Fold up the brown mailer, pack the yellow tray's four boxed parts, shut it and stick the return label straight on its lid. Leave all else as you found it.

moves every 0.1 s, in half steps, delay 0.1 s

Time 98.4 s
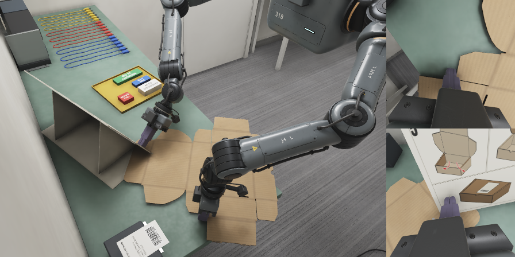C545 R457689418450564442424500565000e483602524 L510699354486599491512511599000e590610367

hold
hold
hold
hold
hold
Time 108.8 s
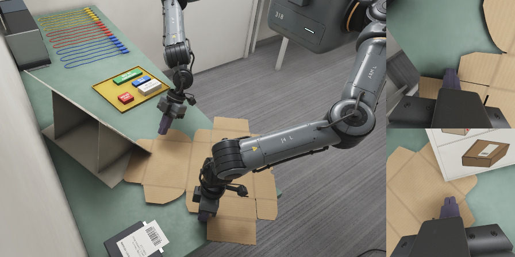C545 R479687434472590467426501567000e482597525 L510699354486599491512511599000e590610367

R560514538528502474500
R560512538529502472500
R560512538531504473500
R559516535530504474500e511502459
R555522533527502475500e510496460
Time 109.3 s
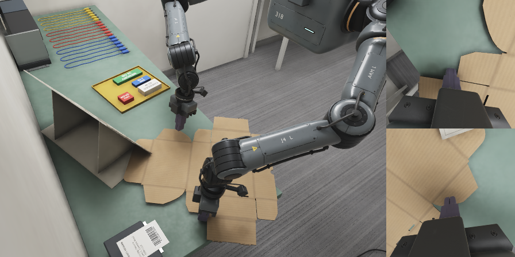C545 R495691444494600493428501569000e484598516 L510699354486599491512511599000e590610367

R536526522518500482500e508494466
R515530510509500491500e507502477
R505534504
R502534501
R500520500
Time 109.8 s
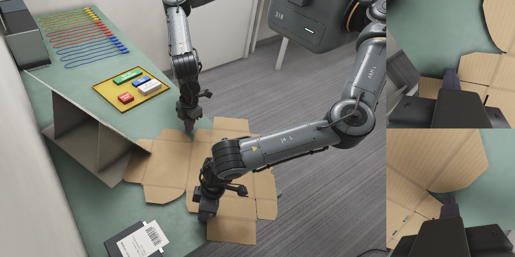C545 R500699447503600502428500570000e486600511 L510699354486599491512511599000e590610367

hold
hold
hold
hold
hold
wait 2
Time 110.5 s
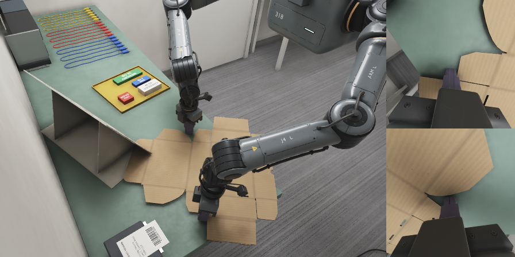C545 R500700447503600502428500570000e486600511 L510699354486599491512511599000e590610367

hold
hold
hold
hold
hold
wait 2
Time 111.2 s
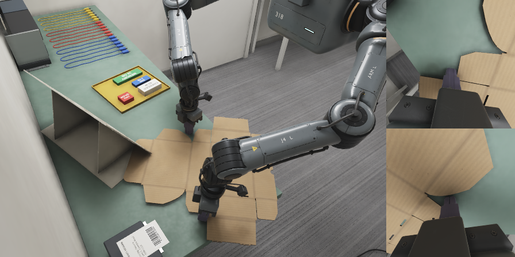C545 R500700447503600502428500570000e486600511 L510699354486599491512511599000e590610367

hold
hold
hold
hold
hold
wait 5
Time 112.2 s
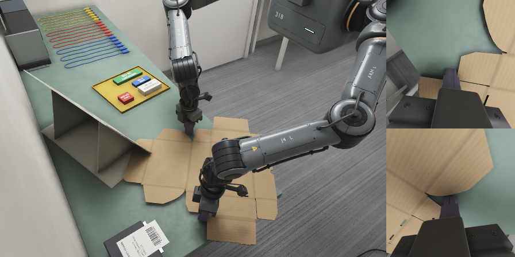C545 R500700447503600502428500570000e486600511 L510699354486599491512511599000e590610367

hold
hold
hold
hold
hold
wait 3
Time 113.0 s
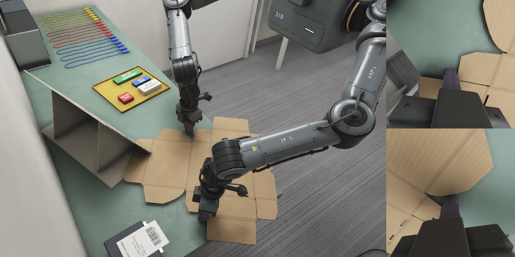C545 R500700447503600502428500570000e486600511 L510699354486599491512511599000e590610367

hold
hold
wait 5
R498502499499500502500 L502502501
R495502497498500504500 L504502502501500498500
R495502497 L505502503
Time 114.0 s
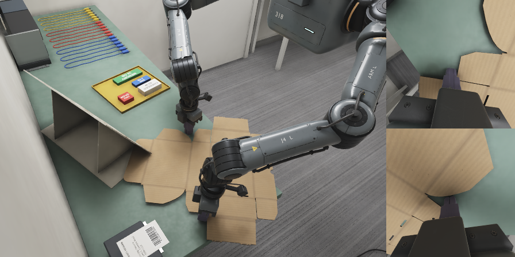C545 R499700446501600501428500570000e486600511 L510699354487599491512510599000e590610367

R495500496498500504500 L505502503501500498500
R494500495 L505502503
R494502495498500504500 L505502503502500496500
R491502496 L507502503
R488502492497502505500 L506504505502500496500
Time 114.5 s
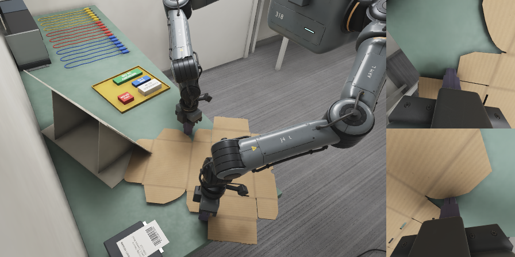C545 R498700446500600501428499569000e486600511 L511699354488599492512510599000e589610368

R485502490497502507500 L506504505
R483502490 L508504506502500496500
R479502488495502506500 L508504506
R476502486493502510500 L510504507504500495500
R475502483 L509504509
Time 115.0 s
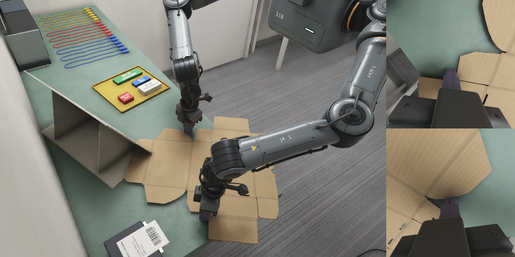C545 R498700446498600500428499569000e486600511 L512700355489599492512509599000e589610368

R471502482493502510500 L509504509
hold
hold
hold
hold
hold
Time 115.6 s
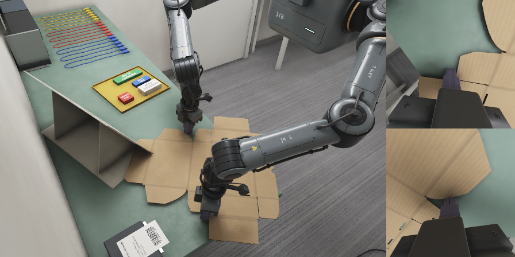C545 R499700446498600500428499569001e486600511 L512700355489599492512509599000e589610368

hold
hold
R469502481492502512500
hold
hold
hold
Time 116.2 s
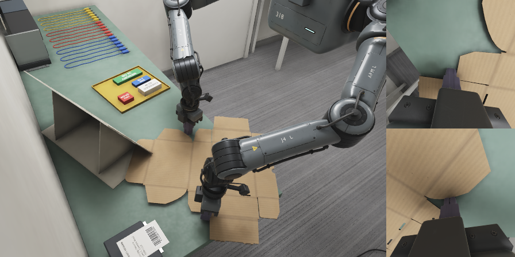C545 R499700446498600501427498569001e486600511 L512700355489599492512509599000e589610368

hold
hold
hold
hold
hold
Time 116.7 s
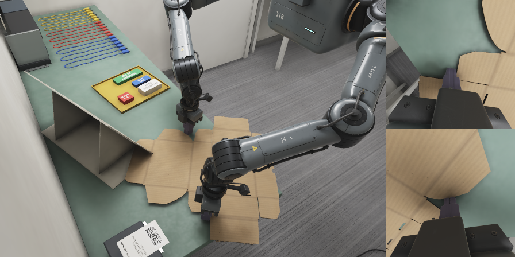C545 R499700446498600500427498569001e486600511 L513700355489599492512509599000e589610368

hold
hold
hold
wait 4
L503504508504500497500
hold
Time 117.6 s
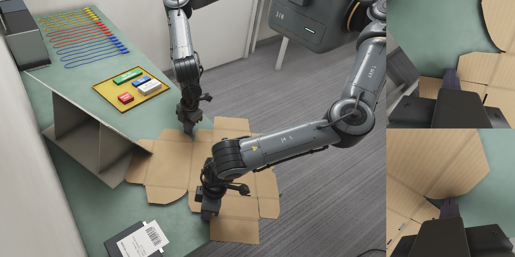C545 R498700446498600500427498569001e486600511 L513700355489599492512509599000e589610368

hold
hold
hold
hold
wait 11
L502504510504500497500
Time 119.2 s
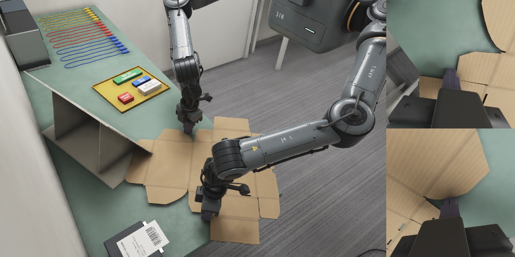C545 R498700446498600500427498569001e486600511 L513700355490599492512509599000e589610368

R470504479493502510500 L505504509
L506504510
R468504478493502510500 L508506511504500495500
L510506511
R468504478491502509500 L512506512504500495500
R467504477 L514506513
